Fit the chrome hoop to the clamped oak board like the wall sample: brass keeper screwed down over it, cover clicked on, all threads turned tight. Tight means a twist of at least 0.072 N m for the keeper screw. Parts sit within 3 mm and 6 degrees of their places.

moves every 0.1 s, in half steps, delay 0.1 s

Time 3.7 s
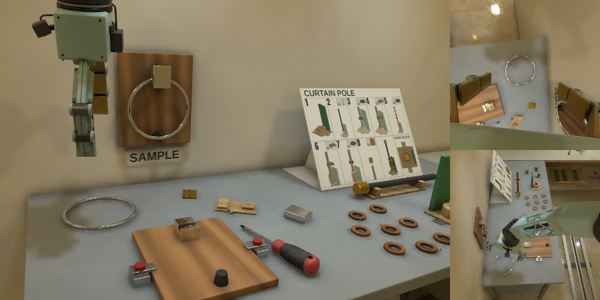C517 R437550431494597522490477597176e430383330

R497538523506558532500
R499542523504558532500
R498546517501558531500
R496550517501558531500
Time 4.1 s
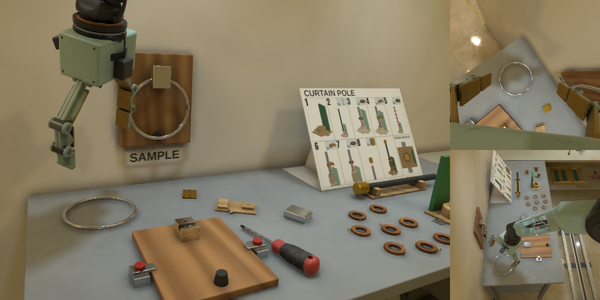C517 R437558436484594529538479590176e436390334

R497554513499558529500
R500558508496558528500
R499560504497550523500
R500556500498540519500
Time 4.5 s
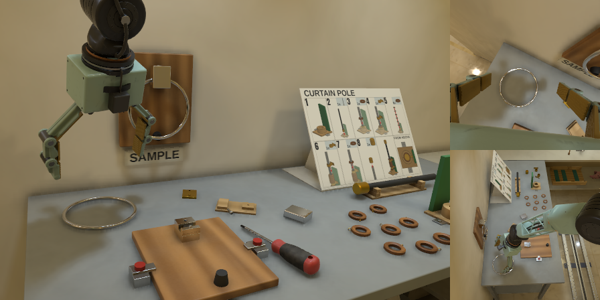C517 R436570439479592534576493564176e440398339

R500548498499526513500
R500538498
R498522499
hold
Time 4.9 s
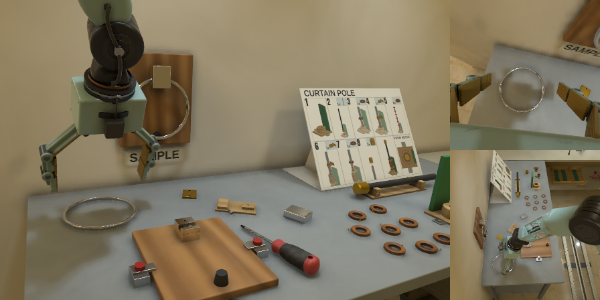C517 R436579439478591536586500551176e442405343

hold
hold
hold
R500500498
R501494496500502500500
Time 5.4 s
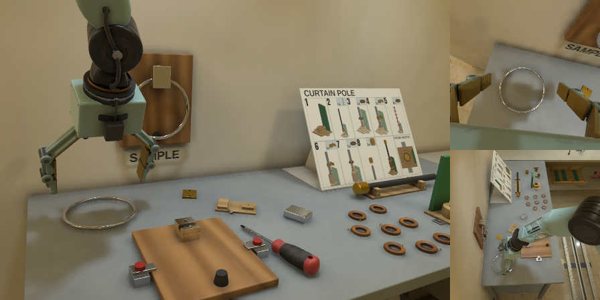C517 R436580439478590536586500552176e442406343

R502488493502506501500
R501492494505512505500
R501502498508516506500
R500508500507518504500
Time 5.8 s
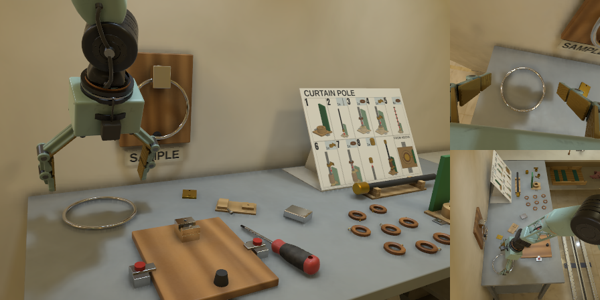C517 R436578438478589539588500548176e442404342

R502506500507518502500
R500506500504516501500
R502508500504512499500
R500514500
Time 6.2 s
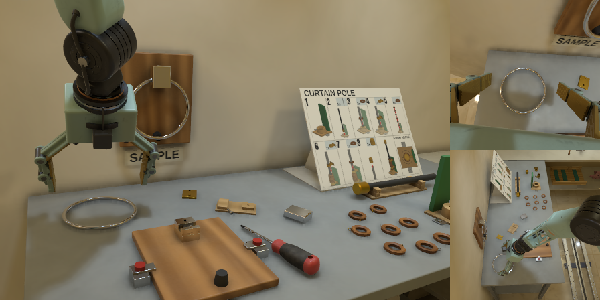C517 R436580438482587546594501535176e441404342

R500520500
R500518500500502500500
R500510500
hold
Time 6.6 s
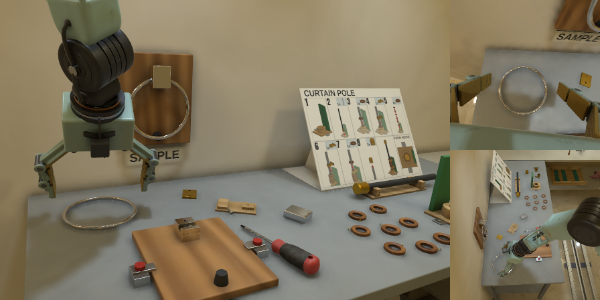C517 R436583438483587547594500533176e440406344

hold
hold
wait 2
R500516500
R500532500
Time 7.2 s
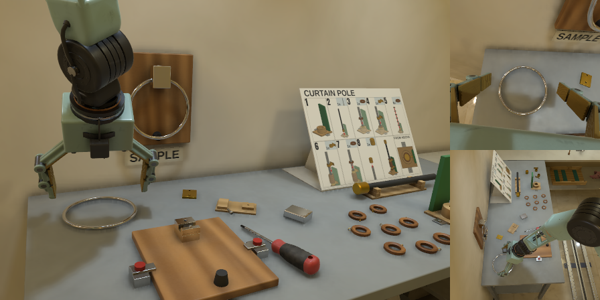C517 R436584438483587547594500533176e440406344

R498540500
R500532500
R500526500
R500518502
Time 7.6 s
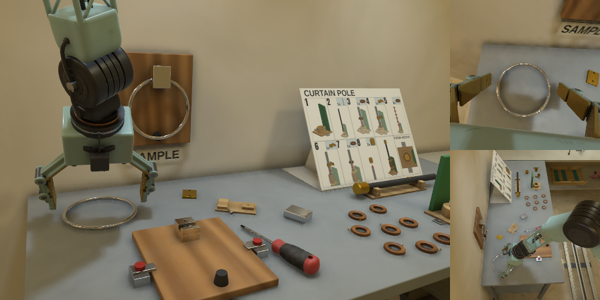C517 R436590438483587547594500533176e441412347

R500510500
R500506500
R500504500
hold
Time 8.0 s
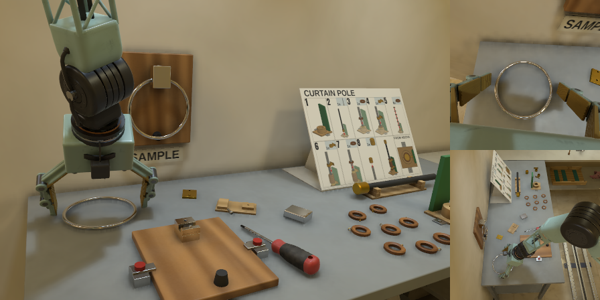C517 R436594438483587547594500533176e441414348

hold
hold
hold
R500500500500500500470
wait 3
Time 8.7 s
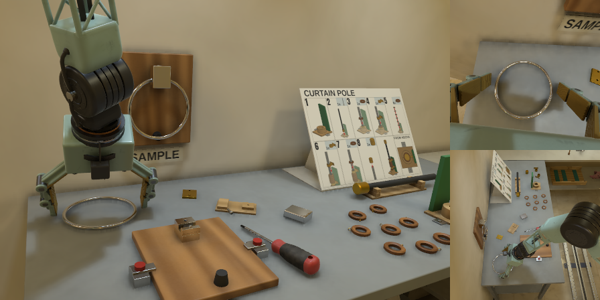C517 R436594438483587547594500533173e441414348

hold
hold
R500492500
R500472500
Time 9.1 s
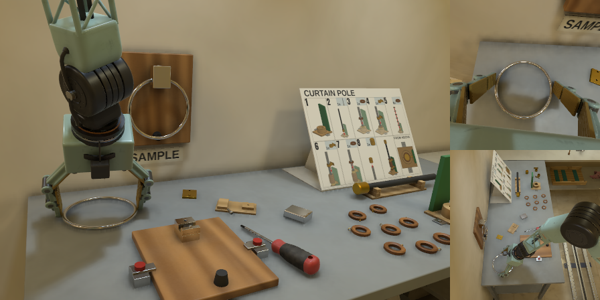C517 R436594438484587547594500533157e441414348

R503444497502500500500
R508420492504500499500
R528416479504504499500
R558426457502508500500
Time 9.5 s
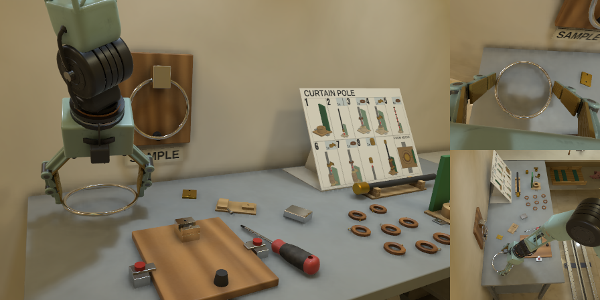C517 R437585438484586549595499533157e441405343

R582452439500510502500
R596480428499512502500
R601500424497512503500
R603502424496514501500
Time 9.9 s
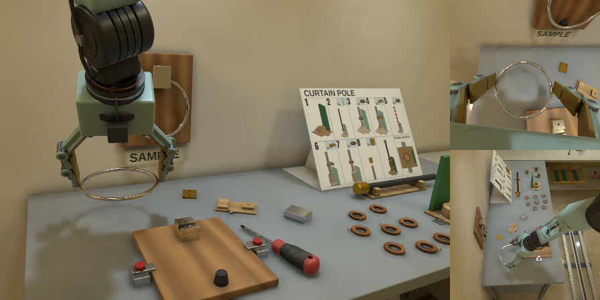C517 R453572426488585552597499525157e450393334

R603500424496516499500
R601504424496516499500
R601504424496516499500
R600502427496516499500
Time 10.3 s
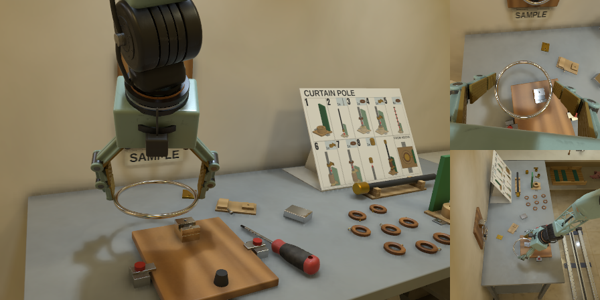C517 R475572410492585552599500515157e464390326

R589508433496516499500
R574516447496512499500
R549524464496508499500
R524526482
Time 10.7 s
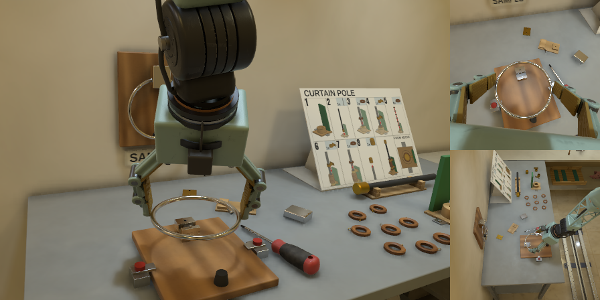C517 R494573397497586551600501505157e477390319

R509520494
R502510500
R500502500
hold
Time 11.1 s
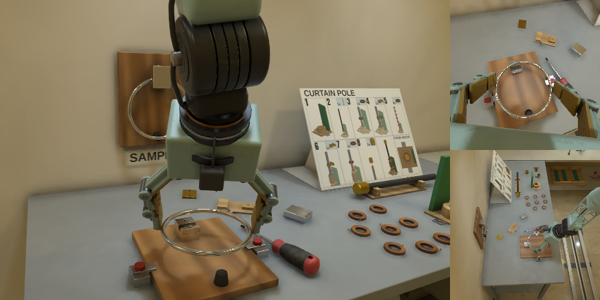C517 R497577395498587550600500503157e480392320

hold
hold
R497514495
R491528490
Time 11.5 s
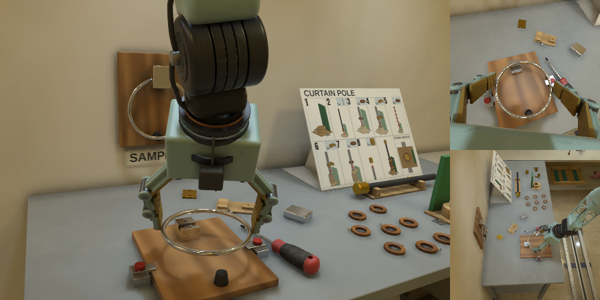C517 R497578395498587550600500503157e480392320

R494530493
R498520499
R500514500
R500514500
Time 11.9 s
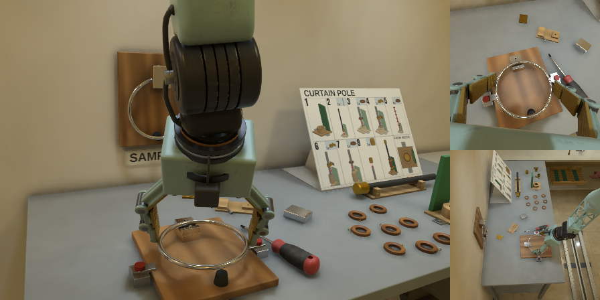C517 R496583393498587550600500503157e481396323

R500510500
R500506500
hold
hold
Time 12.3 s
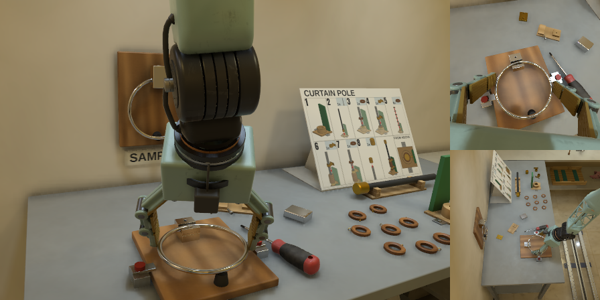C517 R496585393498587550600500503157e482398324

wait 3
R500500500500500500512
hold
hold
R500498500
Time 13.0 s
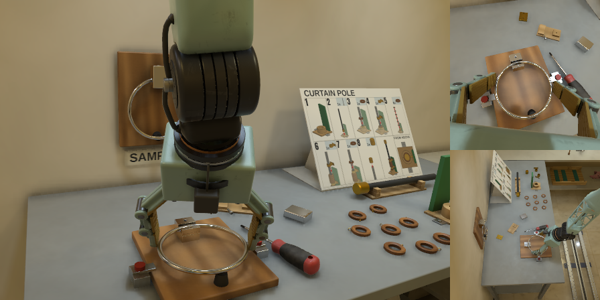C517 R496585393498587550600500503161e482398324

hold
R500494500
R500478502
R500460508
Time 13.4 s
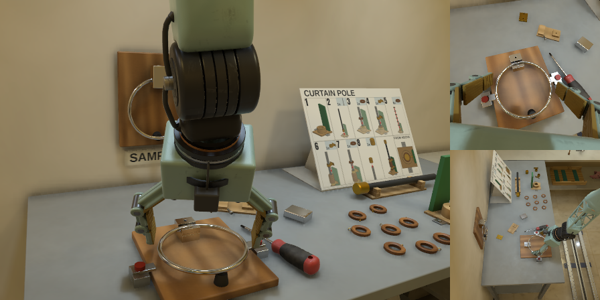C517 R496584393498587550600500503169e482398323

R495450532503500503500
R489452564506498507500
R486468586505496511500
R484486594503494512500
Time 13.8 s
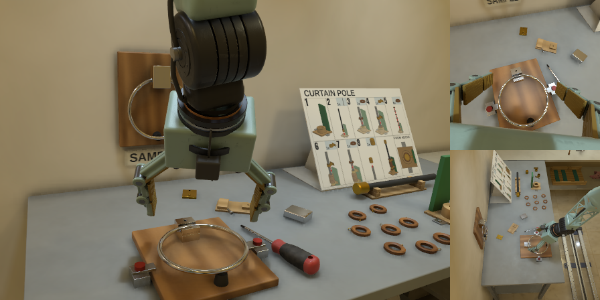C517 R494574403495585552600503504169e478392321

R486500594500494510500
R487500590500494508500
R487498583498496507500
R487500583497498503500
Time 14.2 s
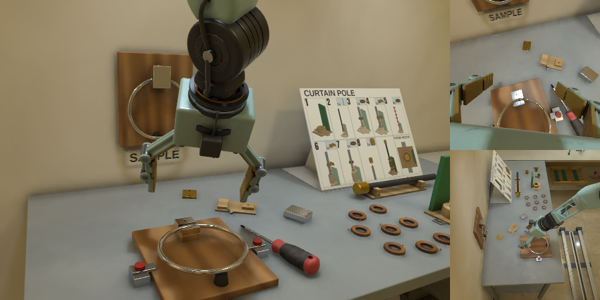C517 R491573422487586550599510508169e476398326

R487500583496498499500
R487500583497500497500
R488500587497500495500
R487498592498502492500
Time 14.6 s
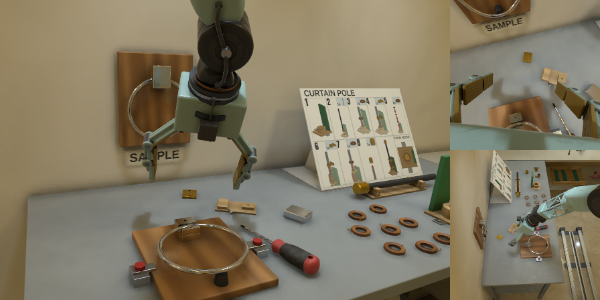C517 R488574439487588545599510509169e471405334

R487502598499502488500
R483504601501504487500
R484510594505504488500
R486518577506502490500
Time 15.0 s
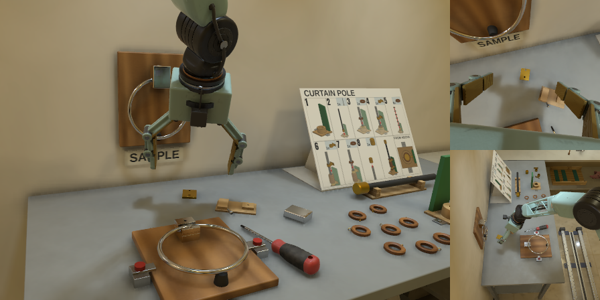C517 R485574459493590543600504507169e464415342

R493522547506502492500
R494526520
R497516505
hold
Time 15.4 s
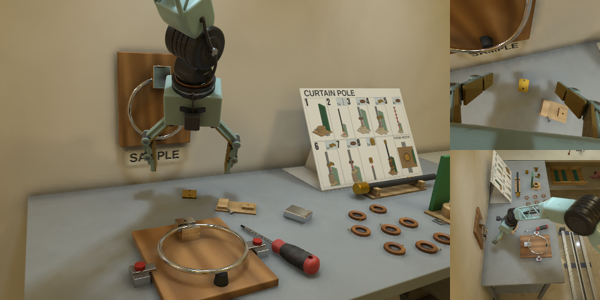C517 R484579468497590544600500507169e460423347

hold
hold
hold
R498518500500500500460
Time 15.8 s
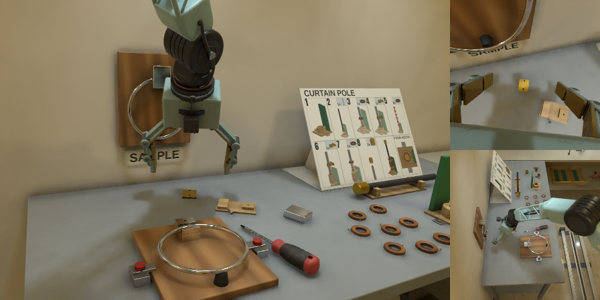C517 R484579468497589545600500506169e459423347

R498534499500500500460
R498542499500500500460
R500534500
R500526500500500500460
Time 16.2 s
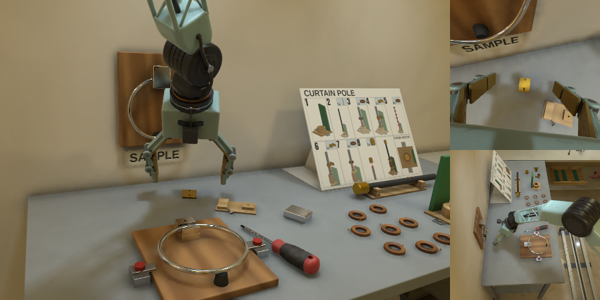C517 R483586468497589545600500506151e460427349

R500522500500500500460
R500510500502500500460
R500504500500500500460
R500502500500500500460
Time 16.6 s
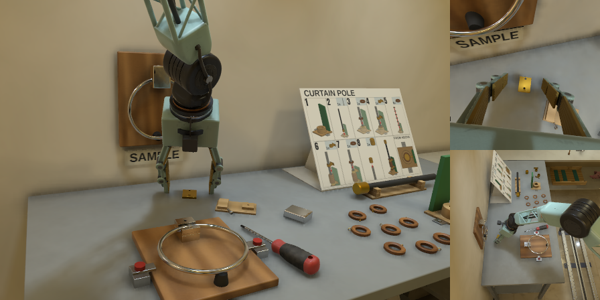C517 R483589468497589545600500507093e460430350

R500500500500500500471
hold
hold
hold
R500500500500500500467
